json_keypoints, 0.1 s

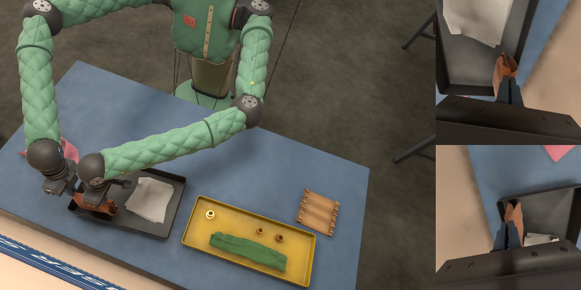R 1038 -103 155, 18 9 -98, -97 -12 -19, 4. L 1027 7 156, 20 -6 -98, 98 10 19, 3. Base. Camera 1150 373 1089, -45 -8 -89, -35 93 9
{"right": {"points": [1016.2, -113.2, 273.0, 1049.6, -101.2, 157.7, 1026.3, -104.0, 153.2]}, "left": {"points": [1003.0, 14.8, 273.1, 1037.8, 8.3, 157.8, 1015.2, 5.9, 153.5]}, "base": [0.0, 0.0, 0.000]}

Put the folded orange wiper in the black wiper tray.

{"right": {"points": [1014.3, -113.7, 269.2, 1045.9, -102.0, 153.6, 1026.4, -104.3, 149.7]}, "left": {"points": [1002.1, 14.6, 270.4, 1035.4, 7.8, 154.8, 1015.9, 5.8, 151.0]}}
